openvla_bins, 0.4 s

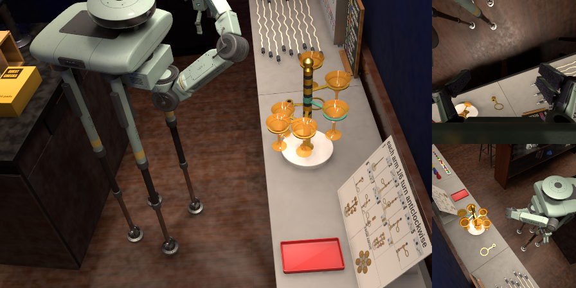R -41 -505 2006, 12 70 70, 38 -69 62, 120. Base. Camera 2209, -12 -70 -70

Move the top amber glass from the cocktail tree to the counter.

148 137 109 153 148 146 221 128 128 128
